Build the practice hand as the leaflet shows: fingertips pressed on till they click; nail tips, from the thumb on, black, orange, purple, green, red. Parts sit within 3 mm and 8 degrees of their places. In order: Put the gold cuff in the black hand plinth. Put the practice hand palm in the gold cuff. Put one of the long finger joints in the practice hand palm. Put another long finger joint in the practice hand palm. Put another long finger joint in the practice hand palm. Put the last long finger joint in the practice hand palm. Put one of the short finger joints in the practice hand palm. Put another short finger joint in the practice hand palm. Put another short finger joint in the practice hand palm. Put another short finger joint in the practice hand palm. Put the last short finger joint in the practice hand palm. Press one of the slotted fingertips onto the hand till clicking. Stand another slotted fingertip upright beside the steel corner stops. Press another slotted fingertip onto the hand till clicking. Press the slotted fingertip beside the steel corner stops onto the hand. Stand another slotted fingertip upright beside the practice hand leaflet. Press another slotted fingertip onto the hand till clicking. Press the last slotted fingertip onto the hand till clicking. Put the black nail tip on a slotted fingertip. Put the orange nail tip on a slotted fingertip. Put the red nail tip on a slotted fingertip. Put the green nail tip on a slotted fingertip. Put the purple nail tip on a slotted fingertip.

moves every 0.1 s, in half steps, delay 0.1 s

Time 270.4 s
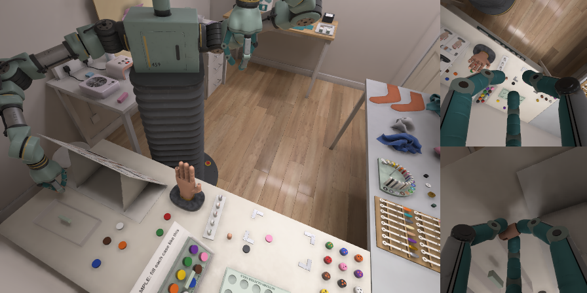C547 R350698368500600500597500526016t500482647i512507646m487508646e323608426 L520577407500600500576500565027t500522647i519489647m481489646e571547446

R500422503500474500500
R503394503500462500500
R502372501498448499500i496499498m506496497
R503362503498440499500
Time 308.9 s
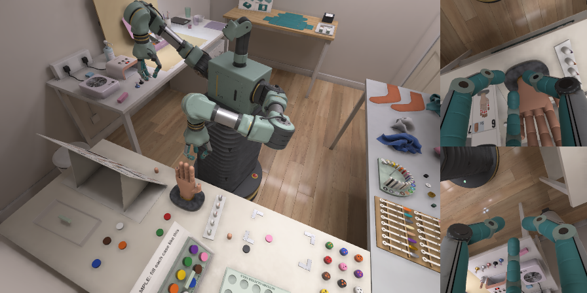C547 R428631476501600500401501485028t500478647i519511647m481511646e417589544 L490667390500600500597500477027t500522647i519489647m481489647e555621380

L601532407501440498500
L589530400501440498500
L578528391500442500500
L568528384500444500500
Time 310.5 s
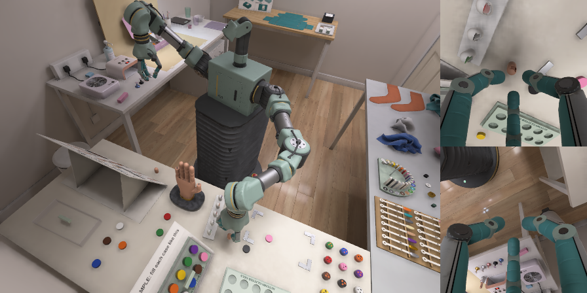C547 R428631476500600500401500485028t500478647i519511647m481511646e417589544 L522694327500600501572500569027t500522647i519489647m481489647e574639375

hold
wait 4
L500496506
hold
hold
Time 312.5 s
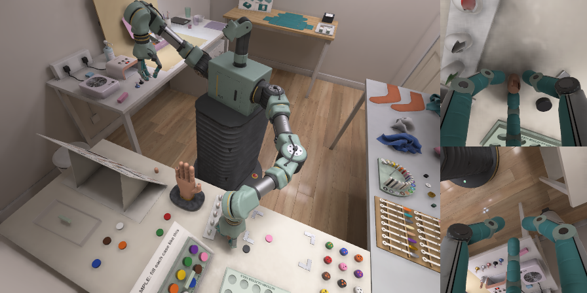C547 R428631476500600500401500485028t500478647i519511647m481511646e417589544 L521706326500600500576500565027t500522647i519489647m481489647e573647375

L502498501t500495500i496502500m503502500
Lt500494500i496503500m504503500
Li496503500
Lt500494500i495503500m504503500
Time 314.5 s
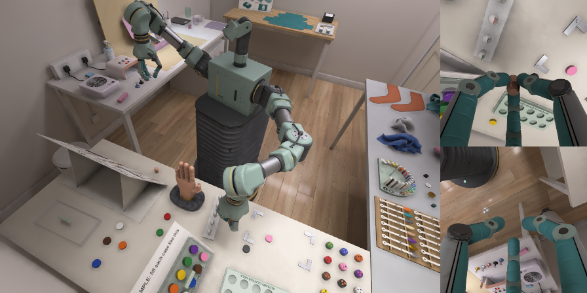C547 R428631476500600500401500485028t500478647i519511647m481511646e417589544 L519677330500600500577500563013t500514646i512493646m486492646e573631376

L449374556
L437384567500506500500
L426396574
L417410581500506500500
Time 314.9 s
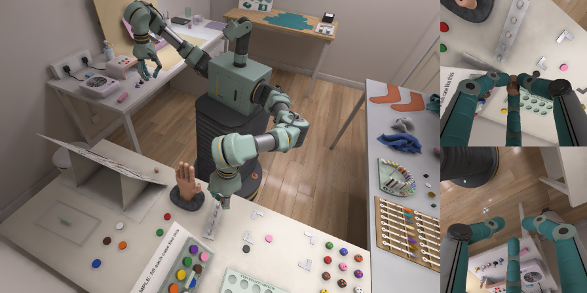C547 R428631476500600500401500485028t500478647i519511647m481511646e417589544 L511657339500600500579500561013t500514646i512493646m486492646e566618379

L409424588500506500500
L403438591
L399450593500504500500
L395460594500504500500
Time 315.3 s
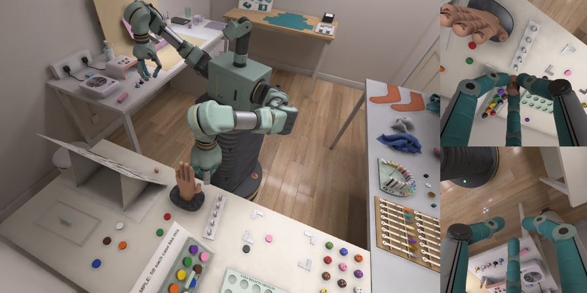C547 R428631476500600500401500485028t500478647i519511647m481511646e417589544 L495645353500600500581500559013t500514646i512493646m487492646e556609384

L393472593500504500500
L397490586500504500500
L408510573502504501500
L430528551
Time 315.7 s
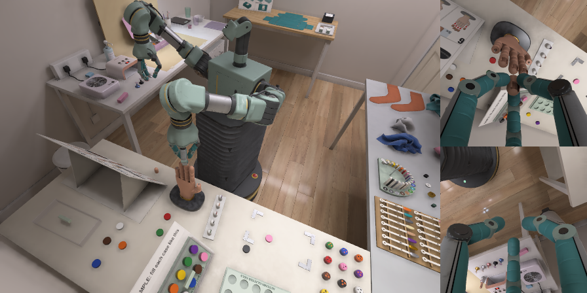C547 R428631476500600500401500485028t500478647i519511647m481511646e417589544 L478641367501600500582499557013t500514646i512493646m487492646e541605390

L458536527
L481528510
L495516503
hold
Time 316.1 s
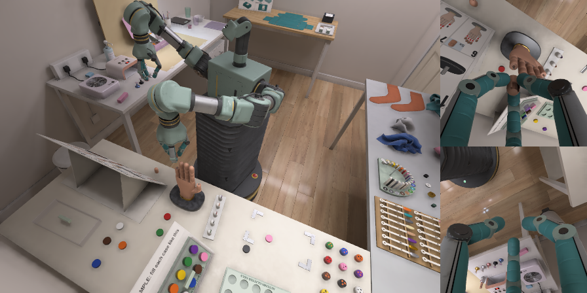C547 R428631476501600500401500485028t500478647i519511647m481511646e417589544 L470646372501600500583499556013t500514646i512493646m487492646e534609392

hold
hold
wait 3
L506500500
L507500498
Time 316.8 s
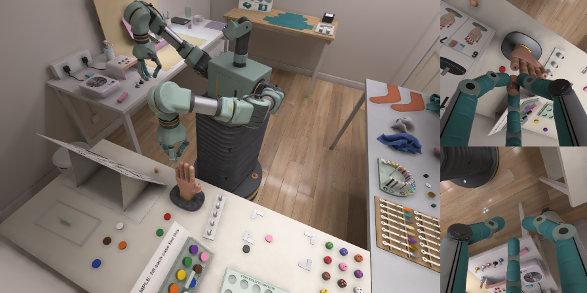C547 R428631476501600500401500485028t500478647i519511647m481511646e417589544 L470646372500600500583499556013t500514646i512493646m487492646e534609391

hold
hold
L504498501
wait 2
L504510501497500500500t500488494i484508491m517510490
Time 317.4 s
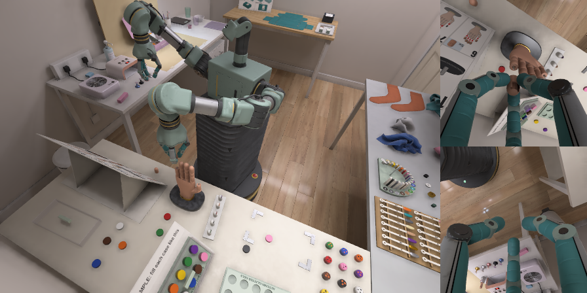C547 R428631476501600500401500485028t500478647i519511647m481511646e417589544 L470647371500600500583499556013t500514646i512493646m487492646e534610391

L506524500494498500500t500485492i480511487m521512486
L506538500t500484492
L506542500i480511487m521512486
L504540501
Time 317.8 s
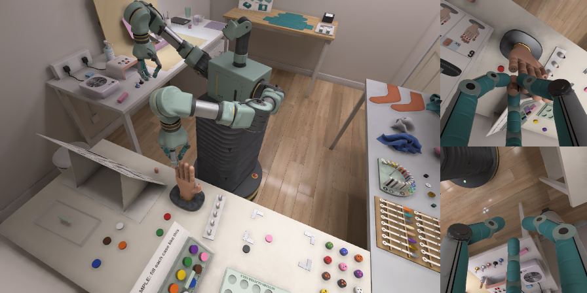C547 R428631476501600500401500485028t500478647i519511647m481511646e417589544 L471651371500600498583501557012t500513646i512493646m487493646e536612389

L504534501
L503524500
L502516501
L502512501
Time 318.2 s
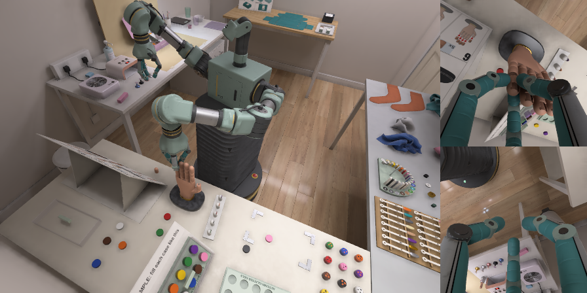C547 R428631476501600500401500485028t500478647i519511647m481511646e417589544 L471657371500600498582501557012t500513646i512493646m487493646e537616387

L503508503
hold
hold
hold
L502510501500520497500t499482489i477514484m525513483
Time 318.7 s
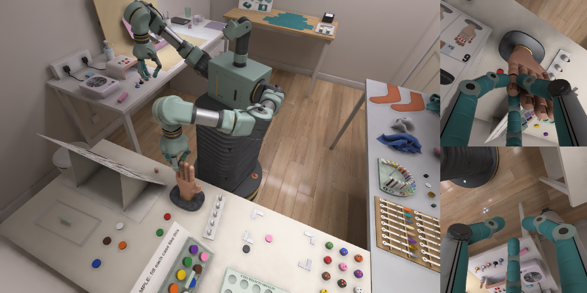C547 R428631476500600500401500485028t500478647i519511647m481511646e417589544 L471657371500600498582501557011t500513646i511492646m487494646e537617387

L502514501500536497500t499477486i472517478m530515477
L502518501500540497500t499476485i471517477m531516476
L503520503500530497500t499477485i471518477
L503520503501508498500t499477485
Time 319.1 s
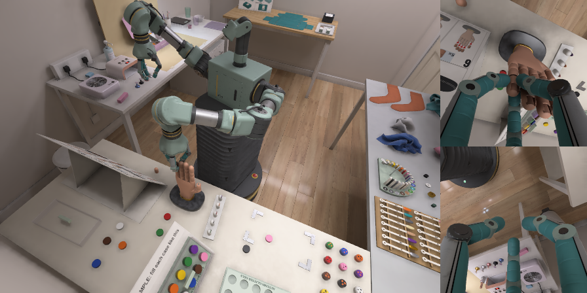C547 R428631476500600500401500485028t500478647i519511647m481511646e417589544 L470658371501600497589501545011t500512646i511493645m487494645e537617387

L503518500501488498500
L503514500501472498500
L503514500501468498500
hold
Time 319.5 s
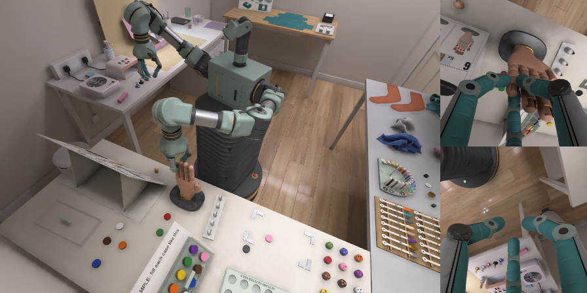C547 R428631476500600500401500485028t500478647i519511647m481511646e417589544 L470659371501600497589500546011t500512645i511493645m487493645e537618386

L503514500501492498500
L503512500501510498500
L504512501501522498500
L504514501501528498500
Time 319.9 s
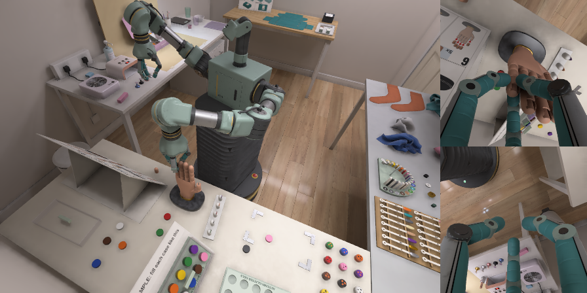C547 R428631476500600500401500485028t500478647i519511647m481511646e417589544 L470659371501600497585500552011t500512645i512494645m487492645e537618387

L504514501501530498500
L503512500501522498500
hold
Lt499478486m531515476
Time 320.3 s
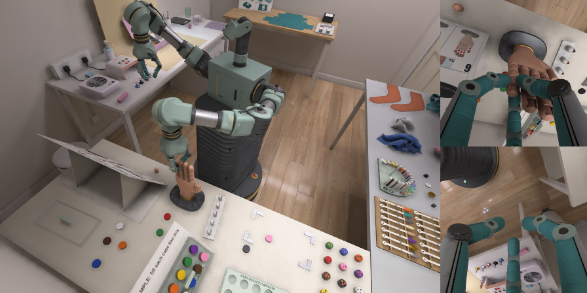C547 R428631476500600500401500485028t500478647i519511647m481511646e417589544 L470659372501600497592500539011t500512645i511492645m487494645e537617387

hold
hold
L504508501t499477486i472518477m532514476
L504502501
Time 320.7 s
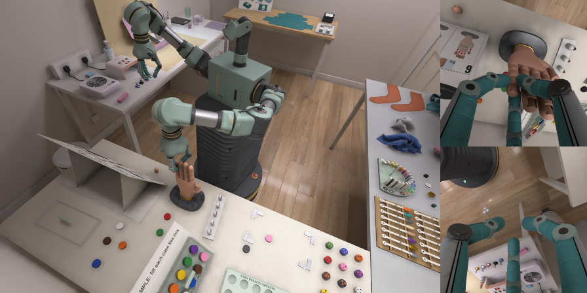C547 R428631476500600500401500485028t500478647i519511647m481511646e417589544 L470659371501600497593500537011t500512645i511492645m487494645e537617387

L504498501501492498500
L504496498502486501500
L504496501502482501500
L504496501500482500500t499483490i478515484m525511484
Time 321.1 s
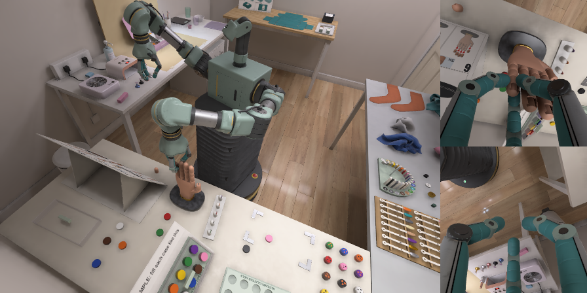C547 R428631476501600500401500485028t500478647i519511647m481511646e417589544 L470659371501600498591500541011t500512645i511493645m487493645e537617387

L503496503500488500500t500494497i492505496m509504496
Lt500501500i500499500m499500500
Lt500502500i501498500m498500500
Lt500503500i502498500m498499500
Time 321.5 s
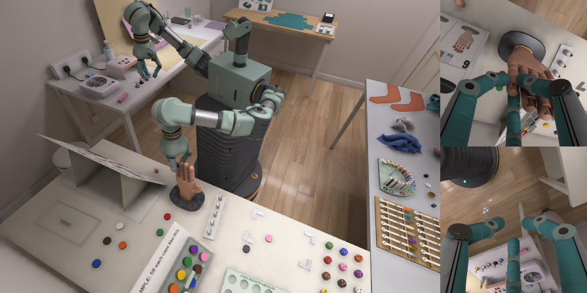C547 R428631476500600500401500485028t500478647i519511647m481511646e417589544 L471659371501600498588500547014t500514646i513492646m485492646e537617387

Lt500503499i503498499m497499499
Lt500507500i506497500m495497500
Lm495496500
Lt500505501m497498501
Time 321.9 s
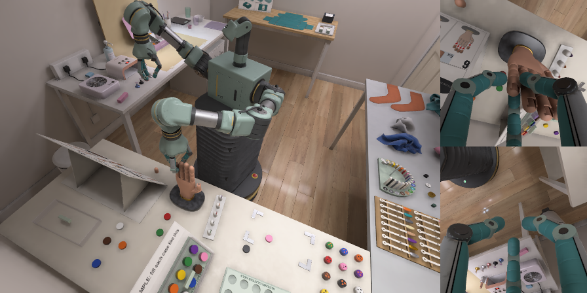C547 R428631476500600500401500485028t500478647i519511647m481511646e417589544 L471659371501600498588500547024t500519646i517490646m482490646e537617387

hold
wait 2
L504482501
L504464501m501500500
L503444503t500496499i495503498m506503498
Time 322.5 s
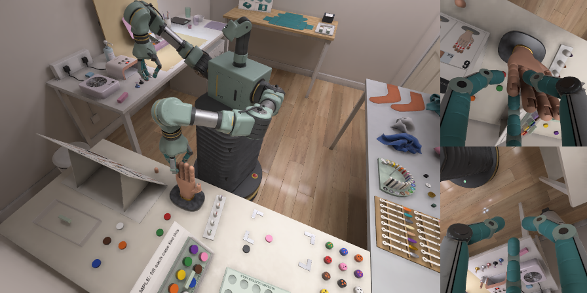C547 R428631476501600500401500485028t500478647i519511647m481511646e417589544 L471658371501600498588500547030t500522646i519488646m480489647e537617387

L499440504t500499500i500501500m501500500
L488458514499504502500t500495498i494504498m507504497
L475490526500510500500t500502501i502499502m498499501
L458530543500520500500t500502501i502499501
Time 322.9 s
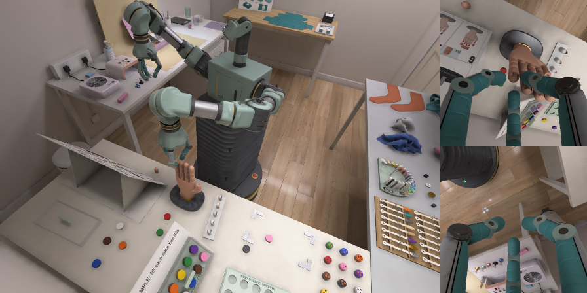C547 R428631476500600500401500485028t500478647i519511647m481511646e417589544 L470650372501600498588500547024t500520646i517490645m483490646e535611390

L444562552500528500500
L436582561502536501500
L435590563502542501500
L435592563502546501500
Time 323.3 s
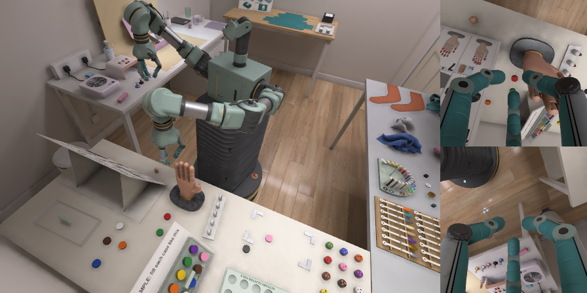C547 R428631476501600500401500485028t500478647i519511647m481511646e417589544 L462658379501600498594500534027t500522647i519489646m481489647e529616391

L436592561502548501500
L435594563502548501500
L435596563502546501500
L439598558502542501500
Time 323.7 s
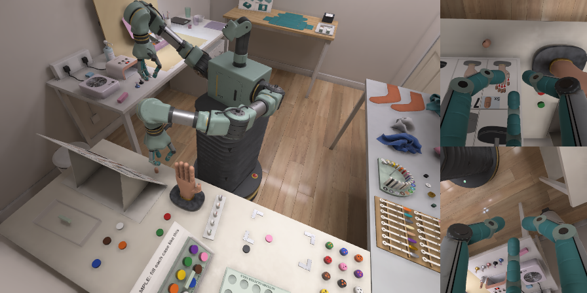C547 R428631476500600500401500485028t500478647i519511647m481511646e417589544 L450673389501600499600500508028t500522647i519489646m481489647e520625394

L447596552502536501500
L462580538502526501500
L478562526500518500500
L491536513
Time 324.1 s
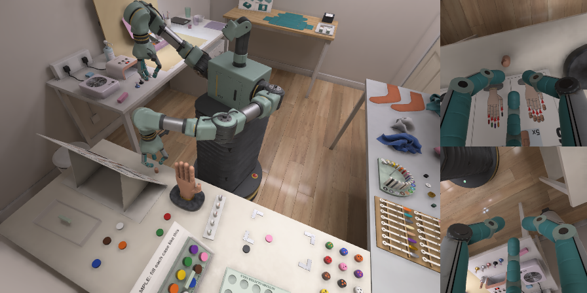C547 R428631476501600500401500485028t500478647i519511647m481511646e417589544 L441689398500600500599500487028t500522647i519489646m481489647e511635398

hold
L502504501
hold
hold
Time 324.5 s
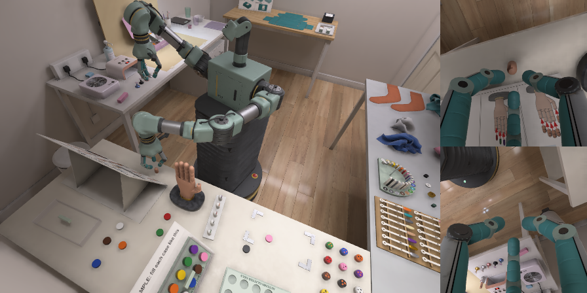C547 R428631476501600500401500485028t500478647i519511647m481511646e417589544 L439694399501600499598499483028t500522647i519489646m481489647e510638399

hold
L503508503502500501500e493518502
L502522504502502501500
L502534504
L503540503
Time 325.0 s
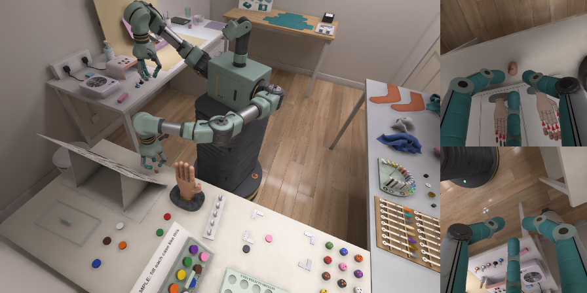C547 R428631476501600500401500485028t500478647i519511647m481511646e417589544 L439696400500600500598500483028t500522647i519489646m481489647e509640399

L503540503
L503540503
L503534503
L504528501
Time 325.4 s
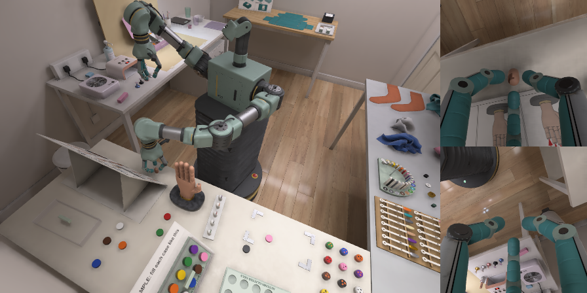C547 R428631476501600500401500485028t500478647i519511647m481511646e417589544 L439703400500600500598500482028t500522647i519489646m481489647e510645399

L504516501
hold
L503500500
Lt500496500i497502500m504502500
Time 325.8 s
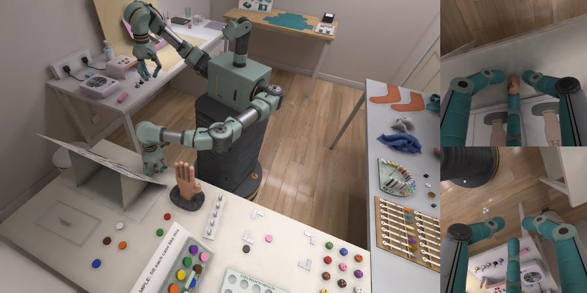C547 R428631476501600500401500485028t500478647i519511647m481511646e417589544 L439706400500600500598500482028t500522647i519489646m481489647e510648399

Lt500495500i496502500
Lt500495500m505502500
Lt500495500i496502500m505502500
Lt500495500i496502500m504503500
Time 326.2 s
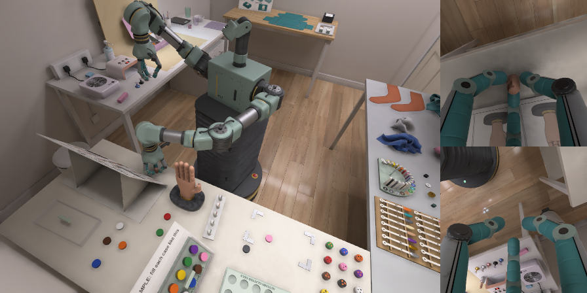C547 R428631476501600500401500485028t500478647i519511647m481511646e417589544 L439706400500600500598500482020t500518647i516491646m484491647e510648399

Lt500495500i496502500m504503500
Lt500499499i499501499m502501499
Lt500496497i495503497m506504496
Lt500493496i491506495m510506494
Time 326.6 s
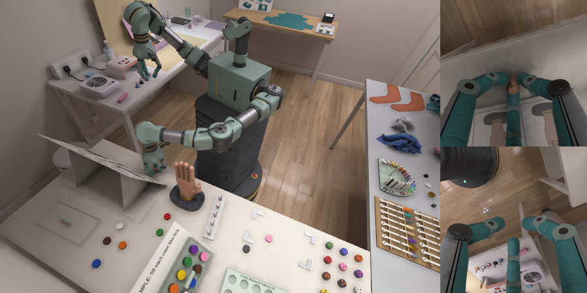C547 R428631476501600500401500485028t500478647i519511647m481511646e417589544 L439706400500600500598500482015t500514647i514492647m487492648e510648399

Lt500491495i489506494m511507493
L503494503t500491496m511506494
L504478501
L504456501500502500500
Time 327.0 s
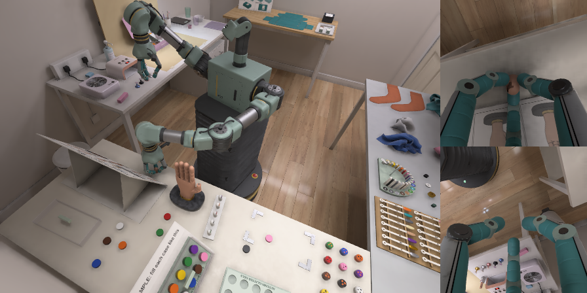C547 R428631476501600500401500485028t500478647i519511647m481511646e417589544 L439706400500600500598500482013t500514646i513492646m488493646e510648399

L508422499500508500500
L514394499500512500500
L524374497499516502500
L538366496500520500500
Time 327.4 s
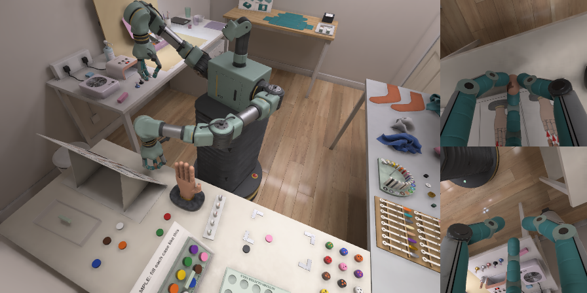C547 R428631476501600500401501485028t500478647i519511647m481511646e417589544 L439697400500600500598500479013t500514646i513492646m488493646e510641398

L558370492500522500500
L579380489500526500500
L599396483500528500500
L613412476500528500500
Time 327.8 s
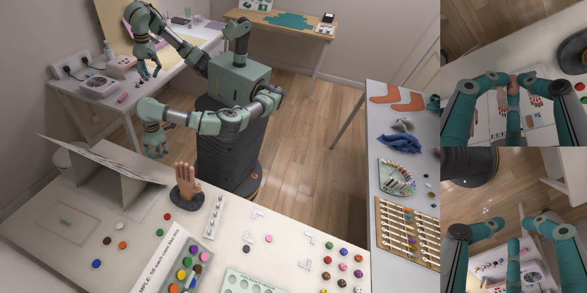C547 R428631476501600500401501485028t500478647i519511647m481511646e417589544 L447676399500600500594500467013t500514646i513492646m488493646e517626395

L618420467501528498500
L616424455501530498500
L609424441501530498500
L601424429501530498500
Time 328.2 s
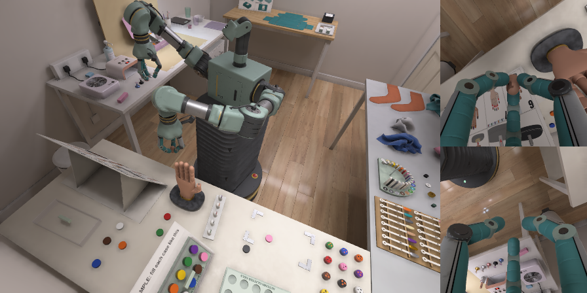C547 R428631476501600500401500485028t500478647i519511647m481511646e417589544 L465662394500600500588500452013t500514646i513492646m488493646e534617388

L590424417500528500500
L581426406500526500500
L570432397500524500500
L563442393500522500500
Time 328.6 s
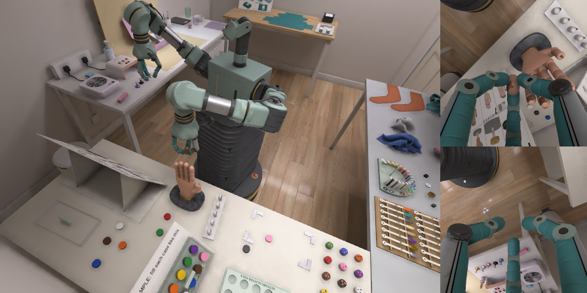C547 R428631476501600500401500485028t500478647i519511647m481511646e417589544 L480650381500600500579500438013t500514646i513492646m488493646e549608386

L551468404498518499500
L541498422498514499500
L526524448498512499500
L515536471
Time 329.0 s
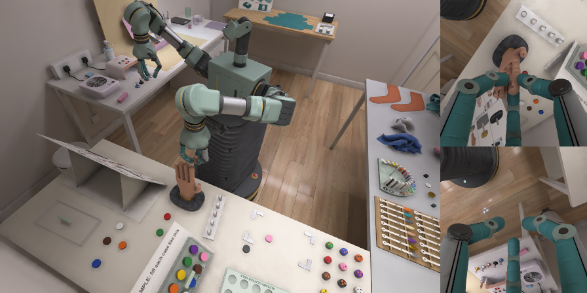C547 R428631476500600500401500485028t500478647i519511647m481511646e417589544 L489644365500600500572500430013t500514646i513492646m488493646e553604387

L508530488
hold
hold
hold
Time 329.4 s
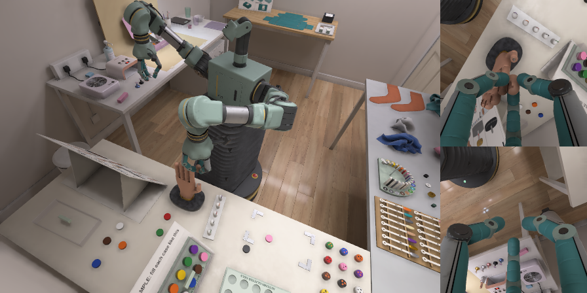C547 R428631476500600500401500485028t500478647i519511647m481511646e417589544 L491649361500600500569500428013t500514646i513492646m488493646e555607385

hold
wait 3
L500498503
hold
hold
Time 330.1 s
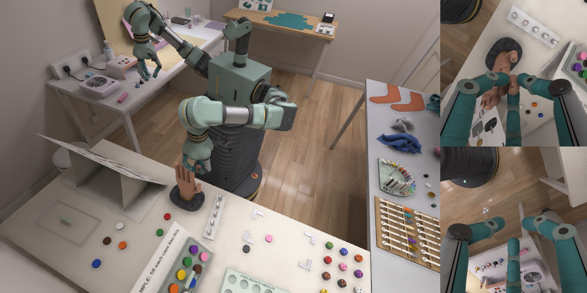C547 R428631476500600500401500485028t500478647i519511647m481511646e417589544 L491649361500600500569500428013t500514646i513492646m488493646e555607385

hold
hold
L503512500500504500500t500488494i484509491m516509491
L504526498500506503500t500484492i480512487m520511487
L504540498
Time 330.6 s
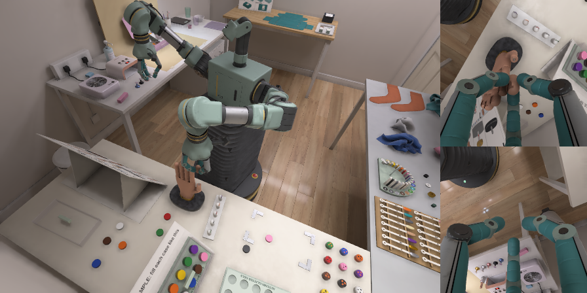C547 R428631476500600500401500485028t500478647i519511647m481511646e417589544 L491650361500600500569500427012t500514646i513493646m488493646e555607385

L503546500
L502550501m520512487
L503554503
L503552503
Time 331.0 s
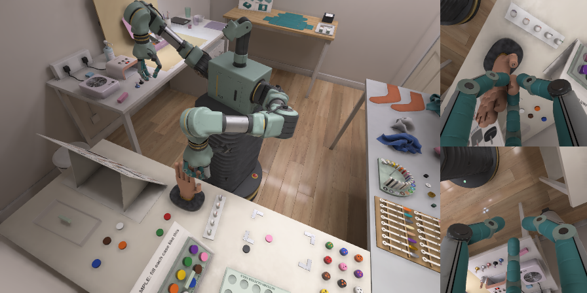C547 R428631476500600500401500485028t500478647i519511647m481511646e417589544 L491658361499600500567501426012t500513646i513493646m488493646e557612383

L502548501
L502540501
L502532501
L503524503
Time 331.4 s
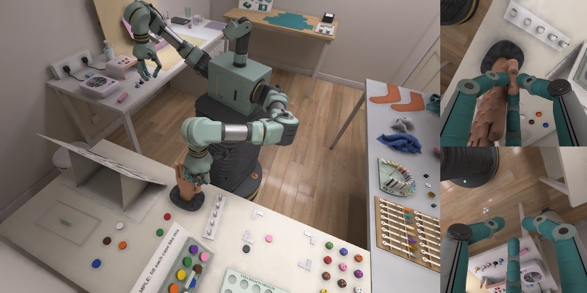C547 R428631476500600500401500485028t500478647i519511647m481511646e417589544 L491666361499600500567501426012t500513646i513493646m488493646e558617381

L502518501
hold
hold
hold
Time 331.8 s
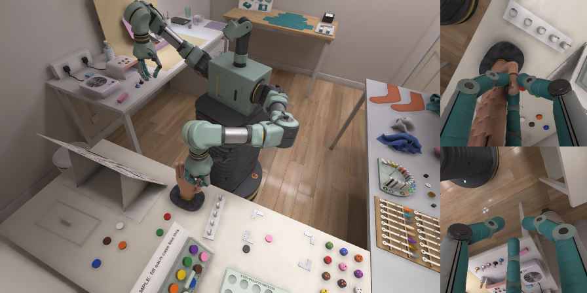C547 R428631476500600500401500485028t500478647i519511647m481511646e417589544 L491668361499600500568501426012t500513646i513493646m488493646e559619380

hold
L502504504499498502500t500478487i472515479m527516480
L503504505496496505500t500476485i470516477m529517477
hold
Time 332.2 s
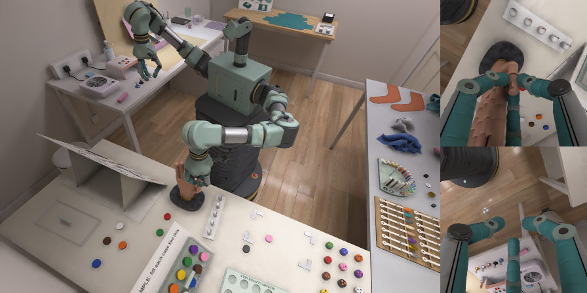C547 R428631476500600500401500485028t500478647i519511647m481511646e417589544 L491668361498600499568501427011t500513646i513493645m489493646e559620380

L503504505i470516477
L506510502502504504500e508520494
L511516499502510507500e516528490
L511522499503514508500
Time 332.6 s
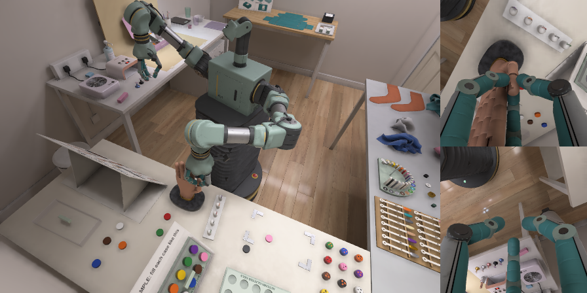C547 R428631476500600500401500485028t500478647i519511647m481511646e417589544 L491669361496600498568501427011t500513646i512493645m489493646e561620379

L510524498503514505500
L506524500503502503500
L502522501503486500500
L502520501504472498500
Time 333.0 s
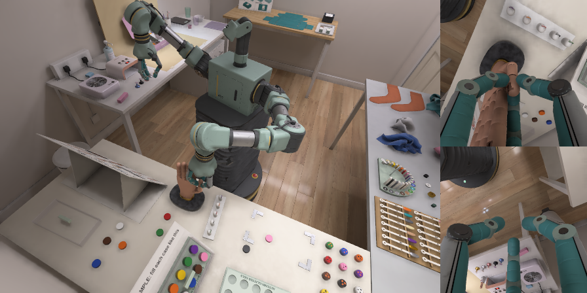C547 R428631476500600500401500485028t500478647i519511647m481511646e417589544 L493670360492600499564505424011t500512645i512492645m489493645e564623378

L502520501503468497500
hold
L502518501501492498500
L502518501501510498500
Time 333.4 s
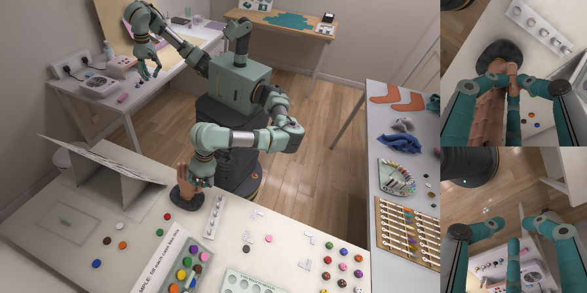C547 R428631476500600500401500485028t500478647i519511647m481511646e417589544 L493670360492600499575505434011t500512645i512492645m489493645e564624378

L502518501500522500500
L502518501500530500500
L502516501500530500500
L502516501501522498500
